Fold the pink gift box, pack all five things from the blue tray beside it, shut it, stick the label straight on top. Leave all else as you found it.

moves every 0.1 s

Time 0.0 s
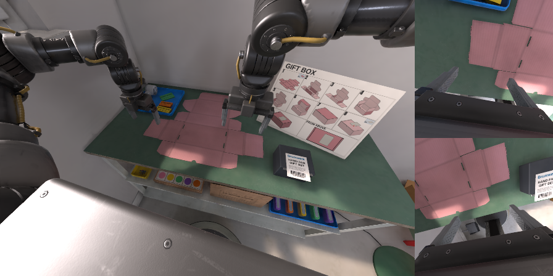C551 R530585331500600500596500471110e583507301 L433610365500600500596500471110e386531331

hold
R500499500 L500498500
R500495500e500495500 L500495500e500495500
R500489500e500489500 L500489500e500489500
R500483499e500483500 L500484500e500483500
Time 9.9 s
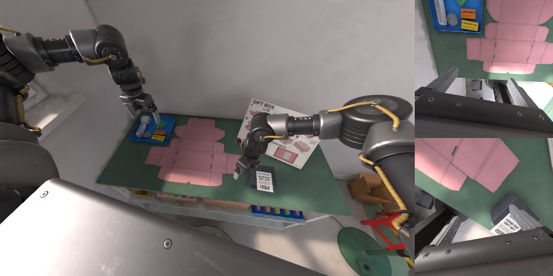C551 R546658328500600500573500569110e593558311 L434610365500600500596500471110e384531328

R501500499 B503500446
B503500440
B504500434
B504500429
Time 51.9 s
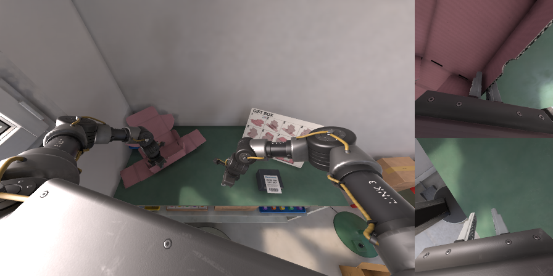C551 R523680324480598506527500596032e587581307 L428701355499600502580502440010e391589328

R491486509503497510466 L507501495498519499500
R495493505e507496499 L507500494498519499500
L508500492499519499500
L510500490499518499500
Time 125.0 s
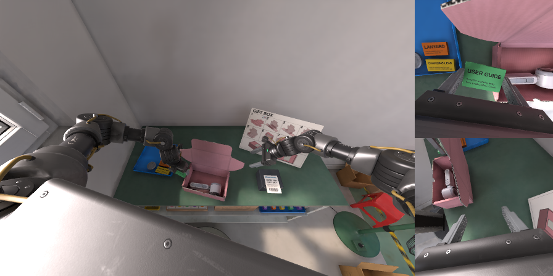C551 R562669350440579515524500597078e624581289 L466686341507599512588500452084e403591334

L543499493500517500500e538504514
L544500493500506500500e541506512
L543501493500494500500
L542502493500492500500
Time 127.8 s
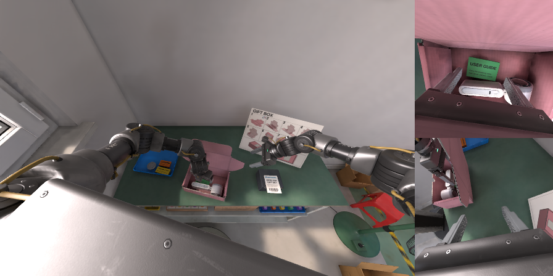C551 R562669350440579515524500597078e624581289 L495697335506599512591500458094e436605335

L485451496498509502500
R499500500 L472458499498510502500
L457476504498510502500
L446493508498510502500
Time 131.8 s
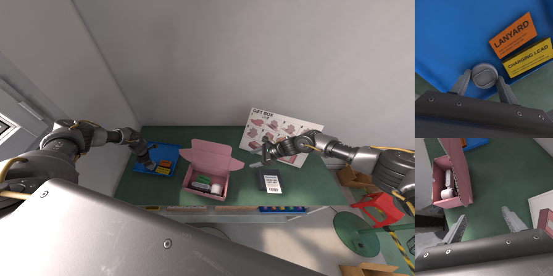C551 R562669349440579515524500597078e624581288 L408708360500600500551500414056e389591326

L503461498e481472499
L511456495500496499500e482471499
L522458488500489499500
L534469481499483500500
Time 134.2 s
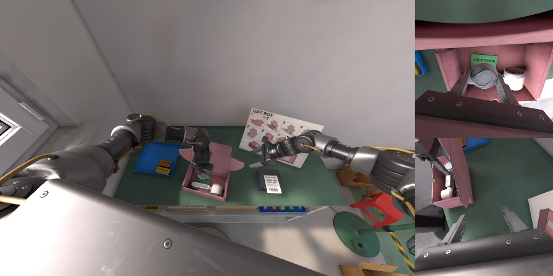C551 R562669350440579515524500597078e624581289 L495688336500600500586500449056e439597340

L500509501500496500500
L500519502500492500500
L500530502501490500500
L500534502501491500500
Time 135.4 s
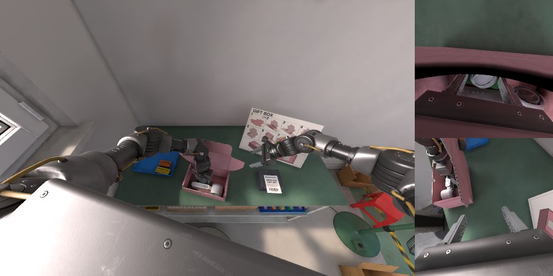C551 R562669350440579515524500597078e624581289 L495709337500600500592500462066e442607334

L499486498
L499472496500501500500
L499460495500507500500
L497452494500513500535
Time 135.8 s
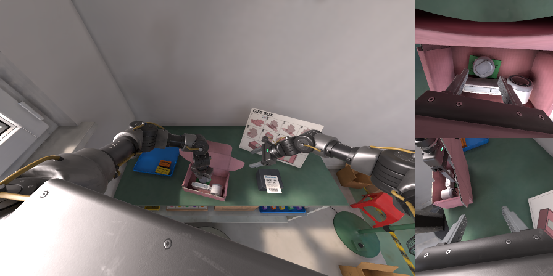C551 R562669350440579515524500597078e624581289 L495696335501600500590500456066e439603336

L487453495500516501500e486470517
L476460498500516501500e480463518
L463477503499511501500e468471511
L452492507e456482502
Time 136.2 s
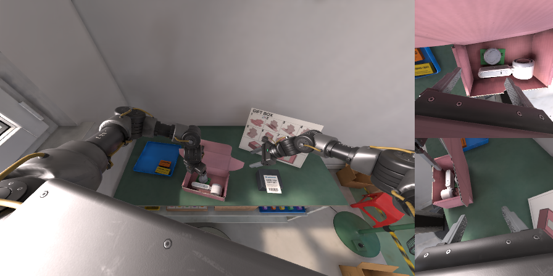C551 R562669350440579515524500597078e623581289 L483683335500600500580500441101e430591343

L446502508e450492494
L447504509e451492491
L448504509e451494487
L449503509500499500500e451495483
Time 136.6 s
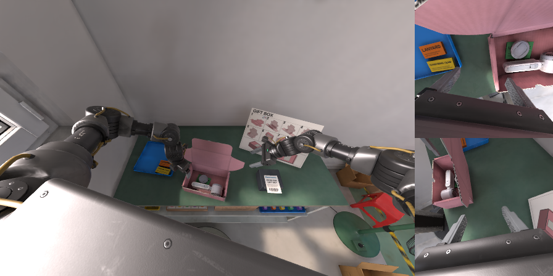C551 R562669350440579515524500597078e624581289 L462684339500600500580500440101e411587339

L449504509500493500500e453495481
L449505510500486500500e457493481
L452512511500482500500e464496481
L457519512500482500500e474501483
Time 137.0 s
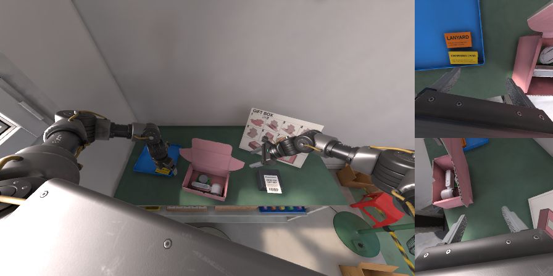C551 R562669350440579515524500597078e624581289 L444687343500600500589500454101e393585331

L464528516500482500500
L471531520500483500500
L478527519501489500500
R500500500 L484520514
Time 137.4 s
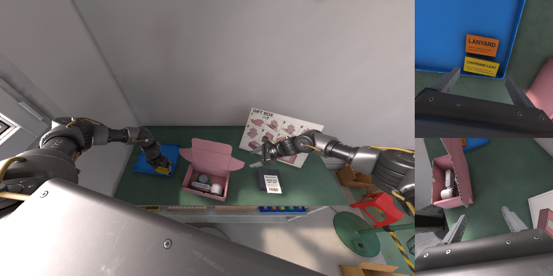C551 R562669350440579515524500597078e624581288 L430699350500600500597500475101e390589327

L491510507
L497503502
hold
L501500500
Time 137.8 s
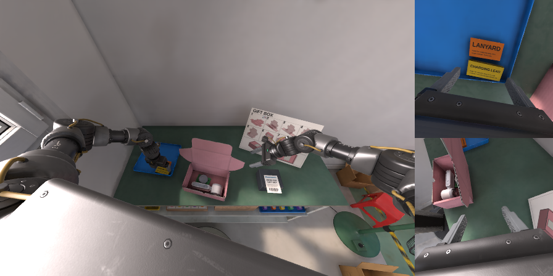C551 R562669350440579515524500597078e624581289 L429701352500600500597500475101e390590327

hold
L501504500
L500510500
L500516500
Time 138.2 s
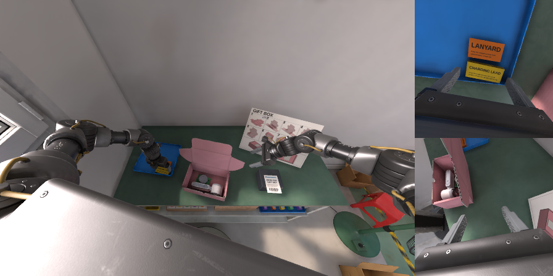C551 R562669350440579515524500597078e624581289 L429704352500600500597500475101e391592327

L501519499
L501518499
L500513500
L500508500
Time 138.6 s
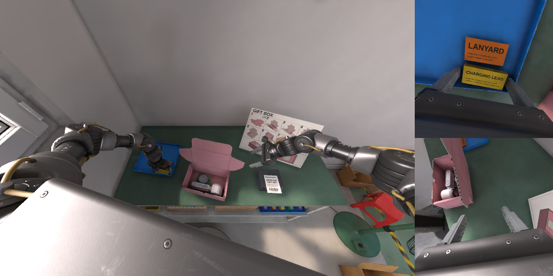C551 R562669350440579515524500597078e624581289 L429710351500600500597500475101e394596326

L500503500500500500500
hold
hold
L500499500500500500478
hold
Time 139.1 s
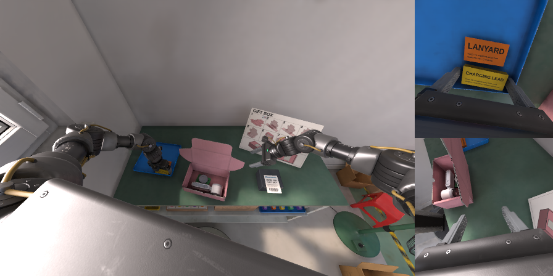C551 R562669350440579515524500597078e624581289 L429711351500600500597500475101e394597326

L500500500
hold
hold
hold
L500495500
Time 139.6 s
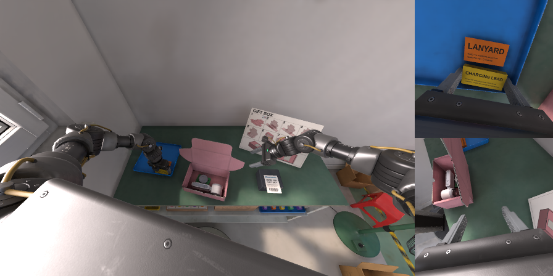C551 R562669350440579515524500597078e624581289 L429711352500600500597500475088e394597326

L500485500e495489503
L501471500e489480504
L501459499
L506454495500504500500
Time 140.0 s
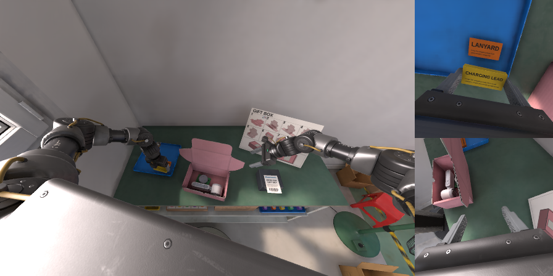C551 R562669350440579515524500597078e624581289 L430698351500600501597500475088e390590327

L515455489499510500500
L528466484499516500500
R501500500 L542481483499518500500
L552493484500519500500e535506520
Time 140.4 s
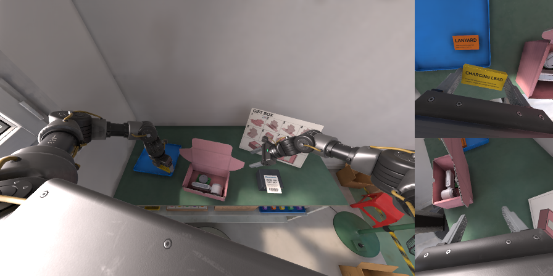C551 R562669350440579515524500597078e624581289 L440686346500600500590500457088e391585330

L556498488500518500500
L555500490500514500500
L556500491500507500500
L555500491
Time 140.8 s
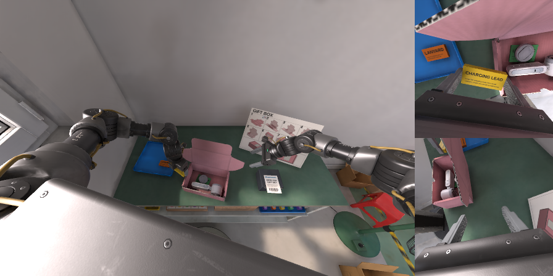C551 R562669350440579515524500597078e624581289 L466686341500600500580500441088e408589338

L556500491e553509512
R500500500 L554501491500497500500e552508509
L554502491500492500500
L546504491500490500500
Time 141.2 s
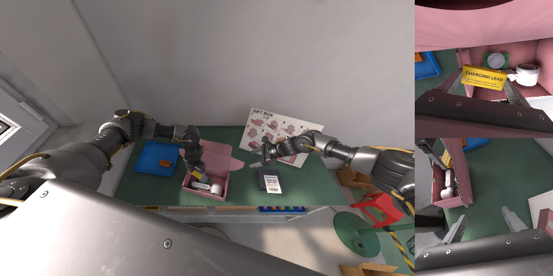C551 R562669350440579515524500597078e624581289 L487687338500600500584500446088e429593341

L535505493
L520504495
L508502498
hold
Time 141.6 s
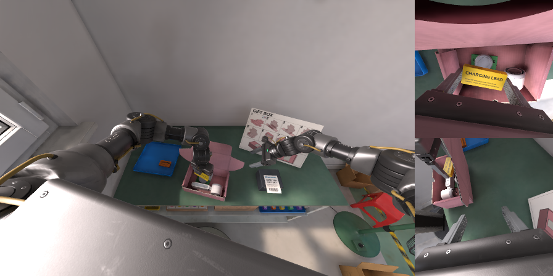C551 R562669350440579515524500597078e624581289 L495688336500600500586500449088e439596341

L500500500
hold
L500502500500499500500
L500512501500496500500
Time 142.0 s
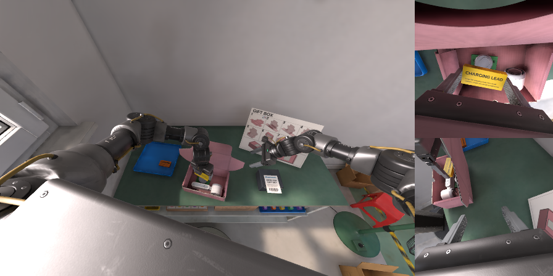C551 R562669350440579515524500597078e624581289 L495689336500600500587500450088e439596341

L500524502500492500500
L500533502500491500500
L500534501500491500500
L500527500500494500500e505513492
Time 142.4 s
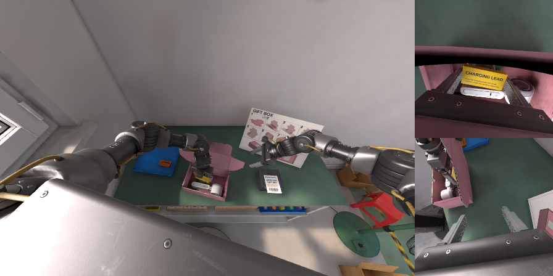C551 R562669350440579515524500597078e624581289 L495702337500600499592500461088e441603336

L500518500500497500514e503507495
L500508500501500500511e501503498
Le500501499
hold
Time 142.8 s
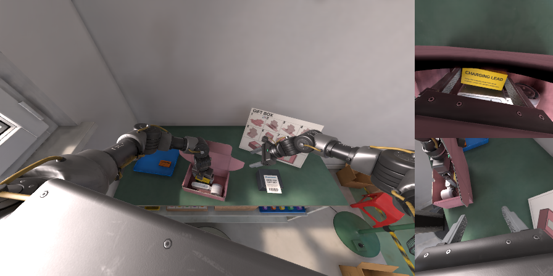C551 R562669350440579515524500597078e624581289 L495705337500600500592500462099e442605335

L500497500
L500486498
L499472495499501500492
L497458494500507500500
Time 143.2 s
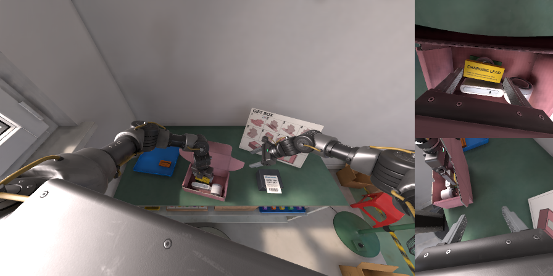C551 R562669350440579515524500597078e624581289 L495698335500600500592500460091e441603337

L493452494500513500500e488473515
L479460497500516500500e477473514
L462474502499516500500e465472511
L449489506499511500500e455475506
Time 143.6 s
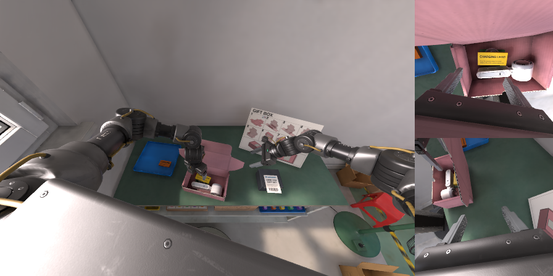C551 R562669350440579515524500597078e623581289 L484683335500600500581500442091e431592342

L446498509e451482499
L446504509e451490492
L446504510500499500500e449495486
L446504509500494500500e449497482
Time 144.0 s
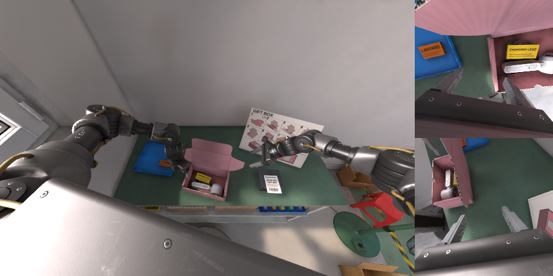C551 R562669350440579515524500597078e624581289 L462684339500600500581500441091e411587340

L446504510500488500500
L446505512500484500500
L449507516500484500500
L459513526500484500500
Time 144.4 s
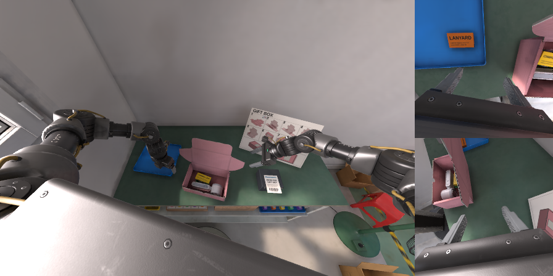C551 R562669350440579515524500597078e624581289 L441687345501600500592499460091e393584331

L469518536500484500500
L479525541500484501500
L484528539500485501500e518512506
L489526531500491500500e519511506
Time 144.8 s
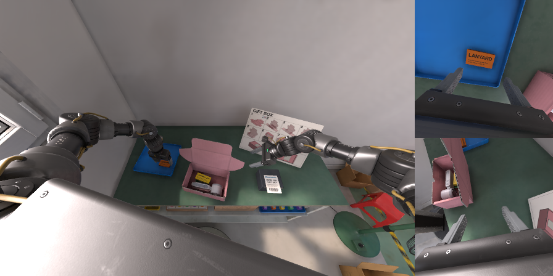C551 R562669350440579515524500597078e624581288 L432697360500600499598500481091e394588331

L491520522
L496510511
hold
L501500501
